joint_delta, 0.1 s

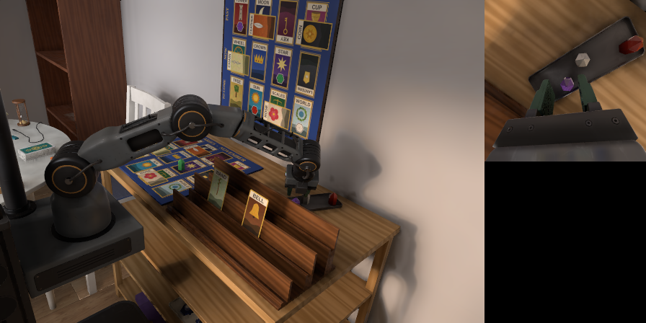R joints 32 58 57 34 61 89, 643 -252 77, 36 35 -87, 70 -72 0, 42. Torso joints 432. Base. Camera -162 -832 635, 62 65 -44, 75 -66 6

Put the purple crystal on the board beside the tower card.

R501512481497519483500 B500500500
